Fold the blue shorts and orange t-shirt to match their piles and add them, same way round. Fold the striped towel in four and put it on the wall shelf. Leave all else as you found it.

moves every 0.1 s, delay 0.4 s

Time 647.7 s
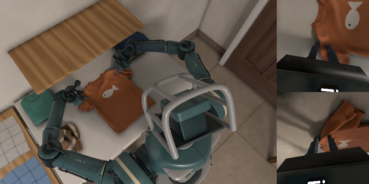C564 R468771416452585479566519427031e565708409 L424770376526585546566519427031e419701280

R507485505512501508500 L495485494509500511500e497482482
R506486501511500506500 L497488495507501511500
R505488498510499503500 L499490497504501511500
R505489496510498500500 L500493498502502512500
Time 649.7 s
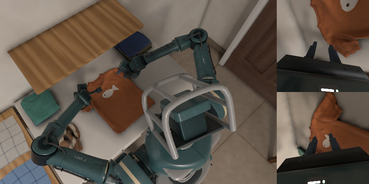C564 R480753395454587518584549476040e573688410 L426756375473579555502557418040e421680280

R503501474503490494500 L504500504495508508500
R503501472504489494500 L504500504495509508500
R502502471504489494500 L504500503495509509500e503500507
R502502471504489493500 L504500503495509509500e501505506
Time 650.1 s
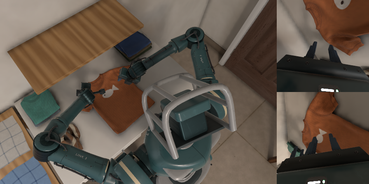C564 R482754385460590517590542491040e568686410 L428756376470579553485551415040e423678284

R502502470504488493500 L504501503495509508500
R501503469504487494500 L503501504495509508500
R501504469503487494500e473494488 L504501503494509508500
R501504468503487493500 L505500504494509508500
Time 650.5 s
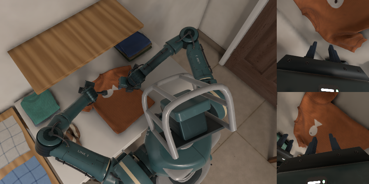C564 R483754373466592516594534508040e558684407 L429756378466579551468541415040e425678288

R501504466504487493500 L504501503494509508500
R500504465504486493500 L504502503494510508500e503503507
R500506465503486492500 L504501504494510508500e501506505
R500507464503486492500 L504502504493510508500e503503507
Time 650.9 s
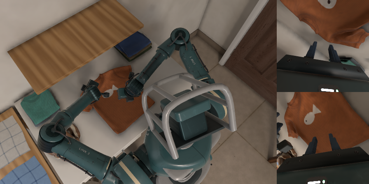C564 R484755359472595515593523528040e547681402 L431757379463579549452529417040e427677292

R499507464503485493500 L504502504493510508500
R499507464503485493500 L504502503493510507500
R500506470502488494500 L503501503495508506500
R500505478501492495500 L502501502496506504500
